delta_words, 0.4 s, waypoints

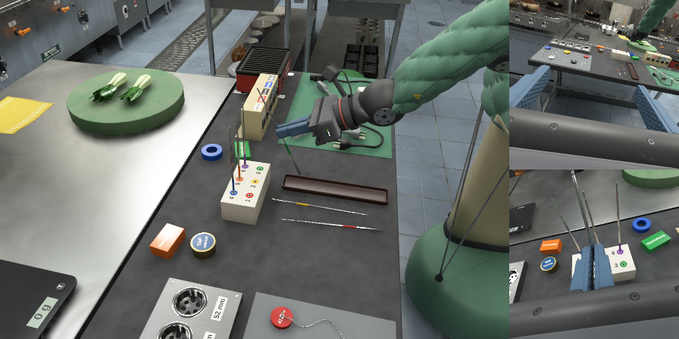R 54 464 697, -88 43 22, 24 0 97, 4. L 814 354 225, -97 11 23, 23 2 97, 110. Camera 677, -1 63 77, 100 1 0

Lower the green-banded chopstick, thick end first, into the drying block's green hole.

R left 33 down 6 away 47 tipaway 6 tipleft 24 close 4 L left 1 down 2 near 2
